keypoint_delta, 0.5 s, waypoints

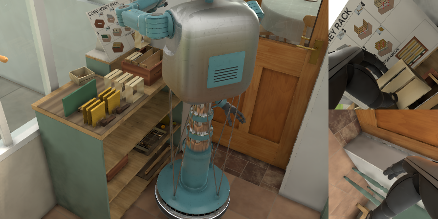R 470 1214 1575, 39 52 -76, 77 27 58, 96, tips 15 -12 123, 21 106 124, 4 106 125. L -105 762 1891, -4 100 -8, 86 -1 -51, 42, tips 15 -18 124, 24 -74 125, 7 -74 125. Base. Camera 1822, 2 58 81, 100 -3 0

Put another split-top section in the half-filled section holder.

R500500500 L509518512487501509513501494t500489498i499505499m500506499 B500500500
